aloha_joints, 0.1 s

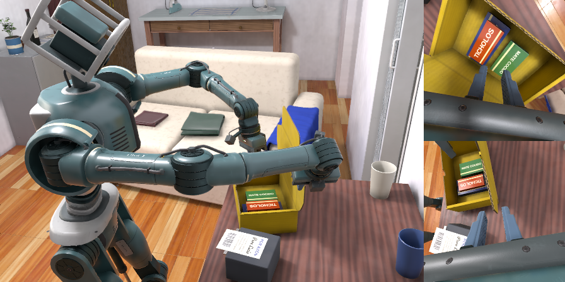R joints 92 16 -99 36 -46 79 -80, 633 -91 234, -5 59 -81, 100 8 0, 26. L joints 89 38 -98 96 85 -70 -95, 510 130 154, 15 -15 -98, -41 89 -20, 26. Torso joints 466. Base. Camera 445 -971 841, -6 88 -46, 100 4 -5
[1.554, 0.666, -1.704, 1.683, 1.490, -1.217, -1.665, 0.23, 1.609, 0.275, -1.730, 0.620, -0.803, 1.376, -1.396, 0.24, 0.466, 0.000, 0.000, 0.000]

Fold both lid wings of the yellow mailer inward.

[1.550, 0.798, -1.657, 1.733, 1.559, -1.209, -1.624, 0.23, 1.610, 0.275, -1.731, 0.621, -0.804, 1.375, -1.395, 0.24, 0.466, 0.000, 0.000, 0.000]
